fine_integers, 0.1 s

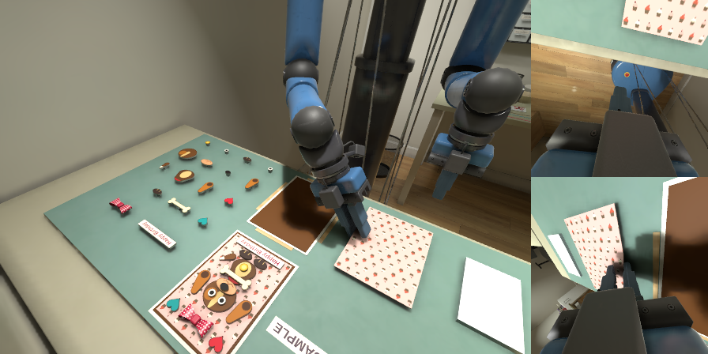R 459 80 31, 8 56 -82, -13 -81 -57, 16. L 284 216 54, 0 0 -100, -15 -99 0, 0. Base. Camera 866 81 423, -72 -37 -59, -47 89 1
45872,7977,3092,-25314,1967,-574,1634,28378,21643,5443,31312,-2286,45,0,0,0,0

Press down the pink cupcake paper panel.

45986,8664,4414,-25265,1952,-613,1587,28334,21670,5462,31309,-2286,44,0,9,12,0
